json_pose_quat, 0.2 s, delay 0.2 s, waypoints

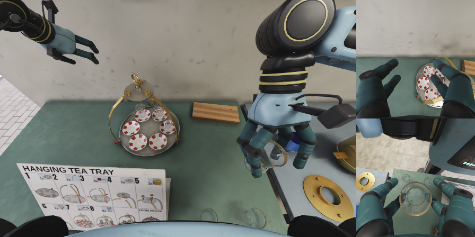R 221 -178 385, -56 -10 -82, -18 98 0, 68, tips 19 -42 131, 19 42 131, -19 27 133, -19 -27 133. L 580 329 408, 65 0 -76, 0 -100 0, 68, tips 18 42 131, 19 -42 131, -19 -40 131, -19 41 132. Base. Head 0 52. Camera 128 1 637, 61 0 -79, 0 -100 0
{"right": {"position": [0.221, -0.178, 0.385], "rotation": [0.297, 0.085, -0.951, 0.025], "gripper": 0.068, "thumb": [0.019, -0.042, 0.131], "index": [0.019, 0.042, 0.131], "middle": [-0.019, 0.027, 0.133], "ring": [-0.019, -0.027, 0.133]}, "left": {"position": [0.580, 0.329, 0.408], "rotation": [0.000, 0.939, 0.003, 0.344], "gripper": 0.068, "thumb": [0.018, 0.042, 0.131], "index": [0.019, -0.042, 0.131], "middle": [-0.019, -0.040, 0.131], "ring": [-0.019, 0.041, 0.132]}, "base": [0.000, 0.000, 0.000], "head": [-0.001, 0.909]}

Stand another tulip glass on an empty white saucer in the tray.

{"right": {"position": [0.221, -0.178, 0.389], "rotation": [0.300, 0.085, -0.950, 0.026], "gripper": 0.067, "middle": [-0.019, 0.016, 0.131], "ring": [-0.019, -0.016, 0.131]}, "left": {"position": [0.581, 0.329, 0.408], "middle": [-0.019, -0.041, 0.131], "ring": [-0.019, 0.040, 0.132]}, "head": [0.001, 0.917]}
